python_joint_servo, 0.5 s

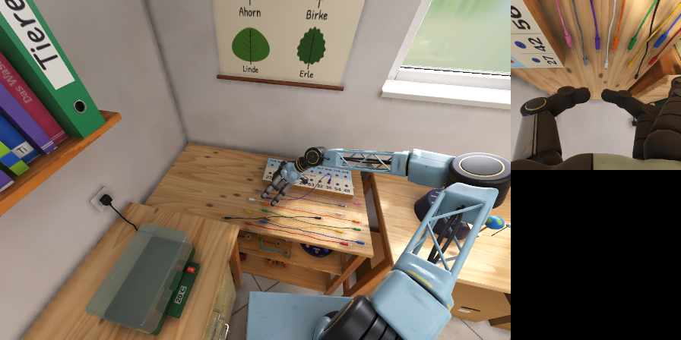R joints 50 76 70 110 125 -33 51, 712 158 138, 12 63 -77, -97 23 4, 17, tips 0 -21 158, 30 125 157, 0 19 160, -30 125 157. Torso joints 560. Base. Camera 21 207 933, 70 4 -72, 5 -100 0
arm.servo_j([0.871, 1.330, 1.227, 1.918, 2.178, -0.572, 0.894])
arm.gripper.move(0.017)
arm.move_thumb(0.000, -0.021, 0.158)
arm.move_index(0.030, 0.125, 0.157)
arm.move_middle(0.000, 0.019, 0.160)
arm.move_ring(-0.030, 0.125, 0.157)
torso.move(0.560)
base.move(0.000, 0.000, 0.000)

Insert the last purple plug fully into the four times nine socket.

arm.servo_j([0.877, 1.473, 1.210, 1.865, 2.230, -0.571, 0.870])
arm.move_index(0.030, 0.124, 0.157)
base.move(0.000, 0.000, 0.001)
